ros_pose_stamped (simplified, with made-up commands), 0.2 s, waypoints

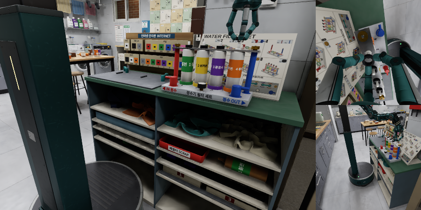R 400 -505 1006, 0 0 -100, -71 71 0, 26, tips 0 -21 152, 19 11 152, -19 11 152. Base. Camera -370 -635 983, 79 51 -35, 55 -83 2
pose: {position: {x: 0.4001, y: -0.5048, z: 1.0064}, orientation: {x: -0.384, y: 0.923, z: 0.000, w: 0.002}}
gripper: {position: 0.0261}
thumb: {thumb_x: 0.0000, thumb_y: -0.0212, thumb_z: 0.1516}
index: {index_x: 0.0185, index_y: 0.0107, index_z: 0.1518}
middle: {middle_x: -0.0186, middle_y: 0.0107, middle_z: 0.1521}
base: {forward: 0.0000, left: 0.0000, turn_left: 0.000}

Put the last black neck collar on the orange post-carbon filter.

pose: {position: {x: 0.4001, y: -0.5071, z: 1.0037}, orientation: {x: -0.384, y: 0.923, z: 0.000, w: 0.002}}
gripper: {position: 0.0113}
thumb: {thumb_x: 0.0000, thumb_y: -0.0119, thumb_z: 0.1475}
index: {index_x: 0.0056, index_y: 0.0018, index_z: 0.1449}
middle: {middle_x: -0.0051, middle_y: 0.0028, middle_z: 0.1450}
base: {forward: 0.0000, left: 0.0000, turn_left: 0.001}
